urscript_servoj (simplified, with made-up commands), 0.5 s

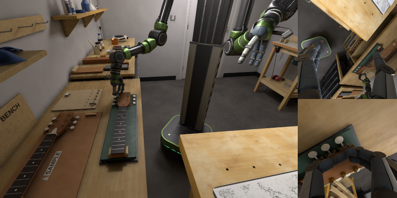R joints 12 17 70 18 -60 144, 587 -310 51, -15 -4 -99, -94 -32 15, 0, tips 0 -9 129, 12 3 128, -12 11 132. L joints 32 -4 141 40 -92 148, 441 324 348, 27 -9 -96, 91 -31 29, 126, tips 0 75 145, 12 -74 147, -12 -74 147. Torso joints 831. Base. Camera 1137 335 557, -67 -49 -56, -58 81 -2
right: servoj([0.2146, 0.2892, 1.2134, 0.3196, -1.0464, 2.5062])
right: rq_move(255)
right: set_thumb([0.000, -0.009, 0.129])
right: set_index([0.012, 0.003, 0.128])
right: set_middle([-0.012, 0.011, 0.132])
left: servoj([0.5586, -0.0638, 2.4608, 0.7063, -1.6127, 2.5908])
left: rq_move(0)
left: set_thumb([0.000, 0.075, 0.145])
left: set_index([0.012, -0.074, 0.147])
left: set_middle([-0.012, -0.074, 0.147])
set_torso([0.831])
set_base([0.000, 0.000, 0.0000])

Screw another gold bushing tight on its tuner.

right: servoj([0.2047, 0.2692, 1.2430, 0.2340, -0.9992, 2.6948])
right: rq_move(245)
right: set_thumb([0.000, -0.013, 0.129])
right: set_index([0.012, 0.007, 0.128])
right: set_middle([-0.012, 0.014, 0.131])
left: servoj([0.5577, -0.0633, 2.4603, 0.7056, -1.6122, 2.5911])
set_base([0.000, 0.000, -0.0002])
